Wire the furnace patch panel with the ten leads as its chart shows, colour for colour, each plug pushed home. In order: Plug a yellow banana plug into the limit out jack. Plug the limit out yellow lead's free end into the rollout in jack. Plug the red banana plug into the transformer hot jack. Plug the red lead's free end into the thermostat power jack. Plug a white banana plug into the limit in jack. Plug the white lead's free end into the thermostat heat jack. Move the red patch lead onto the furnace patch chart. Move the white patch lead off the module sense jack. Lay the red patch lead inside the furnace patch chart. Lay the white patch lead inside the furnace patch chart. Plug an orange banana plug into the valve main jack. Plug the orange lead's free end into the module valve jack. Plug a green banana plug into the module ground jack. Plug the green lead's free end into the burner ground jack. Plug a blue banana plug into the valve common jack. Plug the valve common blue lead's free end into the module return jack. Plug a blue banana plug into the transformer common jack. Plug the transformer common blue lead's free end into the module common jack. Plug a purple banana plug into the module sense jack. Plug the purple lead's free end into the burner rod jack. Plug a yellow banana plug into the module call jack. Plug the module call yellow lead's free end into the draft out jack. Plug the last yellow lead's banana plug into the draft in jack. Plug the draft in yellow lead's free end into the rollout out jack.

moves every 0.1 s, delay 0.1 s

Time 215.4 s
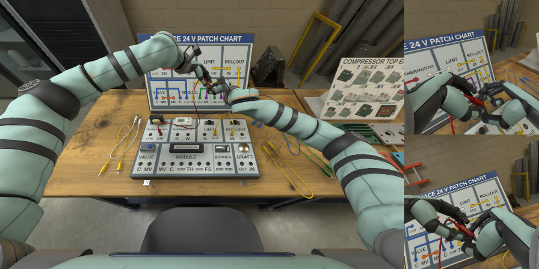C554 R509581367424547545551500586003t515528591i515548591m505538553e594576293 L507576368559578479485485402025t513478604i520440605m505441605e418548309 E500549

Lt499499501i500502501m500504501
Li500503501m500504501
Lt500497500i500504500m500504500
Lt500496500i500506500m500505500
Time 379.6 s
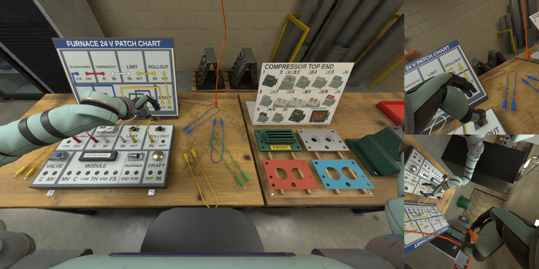C554 R517494348451547573417500445003t516527591i515547591m505538552e595523298 L458589342536592517504517402037t513485604i520436605m505436605e377561276 E500549

hold
hold
hold
hold
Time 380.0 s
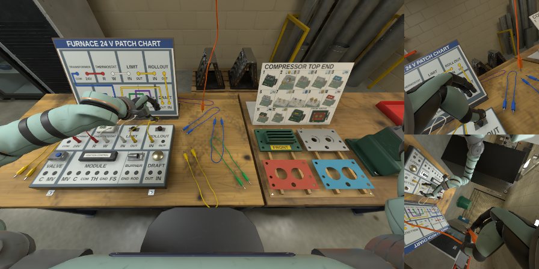C554 R517494348451547573417500445003t516527591i515547591m505538552e595523298 L458589342536592517504517402037t513485604i520436605m505436605e377561276 E500549

hold
hold
hold
hold
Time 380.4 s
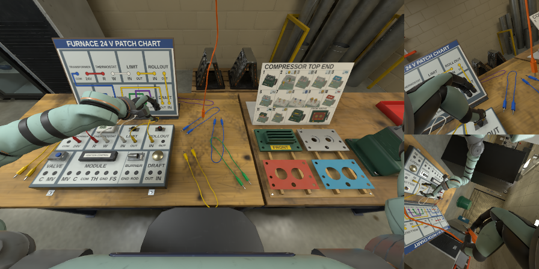C554 R517494348451547573417500445003t516527591i515547591m505538552e595523298 L458589342536592517504517402037t513485604i520436605m505436605e377561276 E500549

hold
hold
hold
hold
